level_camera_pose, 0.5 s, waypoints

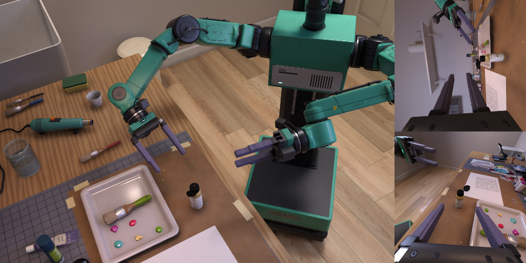R -146 811 688, 57 50 -65, -75 0 -66, 79. L 45 755 632, -96 1 -29, 1 100 1, 29. Camera 934, -6 72 70, 100 8 0
R463703422557550435425500434079 L511689408404501471501600501029

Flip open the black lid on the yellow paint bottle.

done
